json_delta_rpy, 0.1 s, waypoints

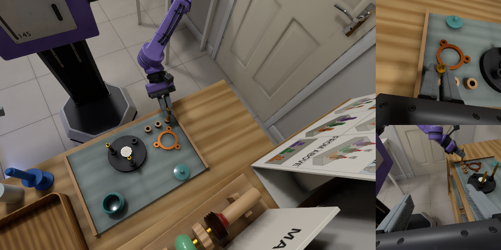R 352 -170 263, 1 92 -40, 100 1 5, 94. L 518 269 93, 75 -4 -67, -5 -100 0, 11. Camera 822 87 781, -29 29 -91, 49 86 12

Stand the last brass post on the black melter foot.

{"right": {"position": {"x": -0.2, "y": -0.1, "z": 0.2}}, "left": {"position": {"x": 1.3, "y": -7.5, "z": 26.4}, "rotation": {"roll": 0.0, "pitch": 0.0, "yaw": -0.5}, "grip": 0.00}}
